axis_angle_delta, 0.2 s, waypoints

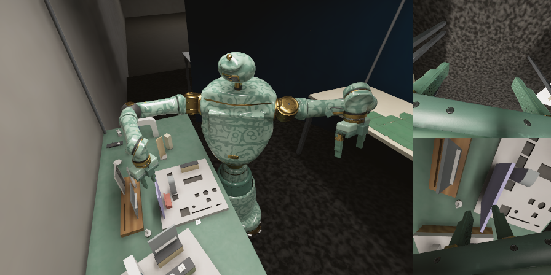R 498 -329 225, 0 0 -100, -90 44 0, 33. L 314 453 367, 20 16 -97, -60 80 0, 110. Base. Camera 995 62 908, -76 -19 -62, -21 98 -5

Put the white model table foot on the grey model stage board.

right position: 1.5 0.0 -0.3; rotation: -0.01 0.00 1.00 20.1
left position: 0.0 0.0 0.0
base: 0.0 0.0 0.0
